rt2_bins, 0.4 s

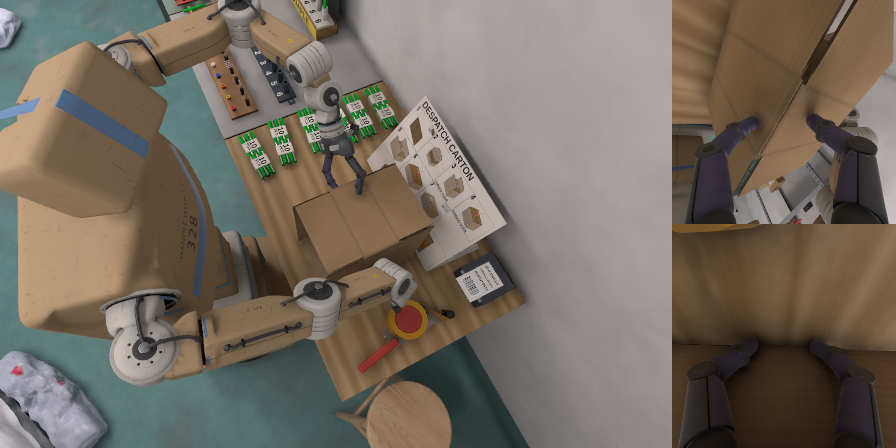R 494 -181 17, -6 33 -94, -99 -17 0, 59, tips 0 -38 146, 0 38 146. L 460 14 264, 10 -63 -77, 61 -57 54, 54, tips 0 34 146, 0 -37 147. Base. Camera 280 -376 1133, 13 33 -94, 96 -28 4

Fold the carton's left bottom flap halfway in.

0 128 128 128 128 128 128 135 128 127 128 128 128 128 128 127 119 137 112 105 177 128 128 128 128 130 127 128 128 128
